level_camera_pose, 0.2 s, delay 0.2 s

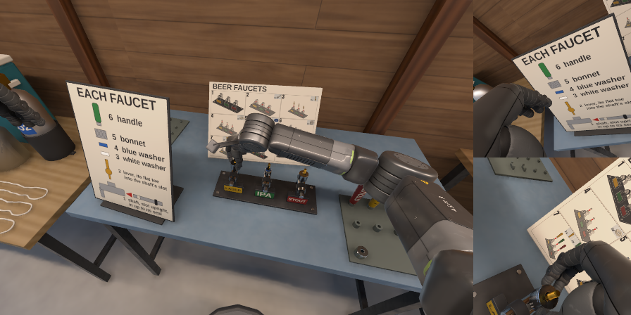R -3 489 456, 0 100 -1, -34 1 94, 22, tips 15 28 124, 24 65 125, 6 64 125, -9 41 57, -21 41 52. L -323 196 221, 0 100 0, 16 0 -99, 96, tips 15 12 123, 21 -106 124, 4 -106 125, -13 -107 122, -28 -104 102. Base. Head -9 45. Camera 619, 0 71 70, 100 0 0
R499622364500600499466501594022t500500500i500500500m500500500r500500500l500500500 L419549305500600500516500401096t500500500i500500500m500500500r500500500l500500500 B500500500 E500500

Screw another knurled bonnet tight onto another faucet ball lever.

R499622364500600500495500600023t500499500i500501500m500501500r500500501
